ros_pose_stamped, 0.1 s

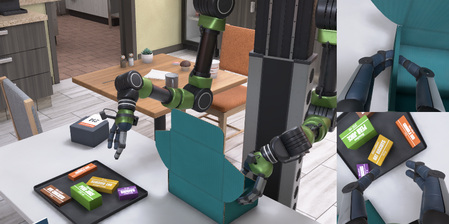R 555 -347 116, 24 -21 -95, -67 -75 -1, 56, tips 0 -37 145, 12 36 147, -12 36 147. L 536 110 68, 65 -18 -74, -26 -97 0, 5, tips 0 17 144, 12 -5 145, -12 -5 146. Base. Camera 1557 489 825, -78 -48 -40, -52 85 -1
right_pose: {position: {x: 0.5554, y: -0.3473, z: 0.1165}, orientation: {x: 0.922, y: -0.352, z: 0.152, w: 0.055}}
right_gripper: {position: 0.0561}
right_thumb: {thumb_x: 0.0000, thumb_y: -0.0370, thumb_z: 0.1455}
right_index: {index_x: 0.0115, index_y: 0.0361, index_z: 0.1471}
right_middle: {middle_x: -0.0115, middle_y: 0.0361, middle_z: 0.1471}
left_pose: {position: {x: 0.5358, y: 0.1102, z: 0.0685}, orientation: {x: 0.926, y: -0.121, z: 0.355, w: 0.049}}
left_gripper: {position: 0.0046}
left_thumb: {thumb_x: 0.0000, thumb_y: 0.0165, thumb_z: 0.1441}
left_index: {index_x: 0.0115, index_y: -0.0049, index_z: 0.1455}
left_middle: {middle_x: -0.0115, middle_y: -0.0054, middle_z: 0.1457}
base: {forward: 0.0000, left: 0.0000, turn_left: 0.000}

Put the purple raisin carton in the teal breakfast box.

right_pose: {position: {x: 0.5967, y: -0.2913, z: 0.1073}, orientation: {x: 0.923, y: -0.367, z: 0.109, w: 0.041}}
right_gripper: {position: 0.0566}
right_thumb: {thumb_x: 0.0000, thumb_y: -0.0376, thumb_z: 0.1456}
right_index: {index_x: 0.0115, index_y: 0.0365, index_z: 0.1471}
right_middle: {middle_x: -0.0115, middle_y: 0.0365, middle_z: 0.1471}
left_pose: {position: {x: 0.5374, y: 0.1187, z: 0.0728}, orientation: {x: 0.926, y: -0.120, z: 0.355, w: 0.046}}
left_gripper: {position: 0.0037}
left_thumb: {thumb_x: 0.0000, thumb_y: 0.0175, thumb_z: 0.1441}
left_index: {index_x: 0.0115, index_y: -0.0059, index_z: 0.1455}
left_middle: {middle_x: -0.0115, middle_y: -0.0064, middle_z: 0.1457}
base: {forward: 0.0000, left: 0.0002, turn_left: 0.000}
